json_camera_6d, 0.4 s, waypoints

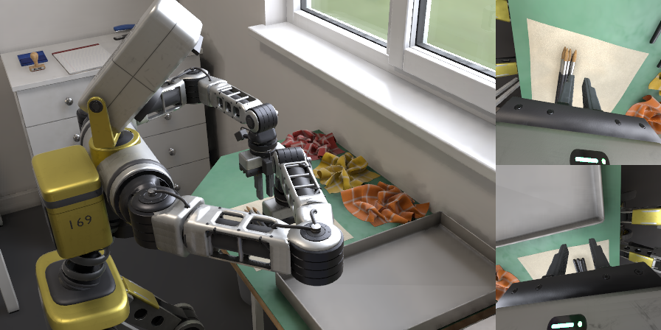R 94 176 1286, 5 86 50, -90 25 -35, 40. L 42 70 1473, 5 86 51, 90 -26 35, 17. Base. Camera 875, -5 -86 -50
{"right": {"position": [0.094, 0.176, 1.286], "rotation": [0.426, 0.437, -0.792, -0.903, 0.252, -0.347], "gripper": 0.040}, "left": {"position": [0.042, 0.070, 1.473], "rotation": [-0.434, -0.437, 0.788, 0.900, -0.258, 0.352], "gripper": 0.017}, "base": [0.000, 0.000, 0.000]}

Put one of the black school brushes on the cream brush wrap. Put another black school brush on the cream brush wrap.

{"right": {"position": [0.095, 0.175, 1.287], "rotation": [0.426, 0.437, -0.792, -0.903, 0.252, -0.347], "gripper": 0.040}, "left": {"position": [0.068, -0.007, 1.610], "rotation": [-0.459, -0.433, 0.776, 0.887, -0.269, 0.375], "gripper": 0.021}, "base": [0.000, 0.000, 0.000]}
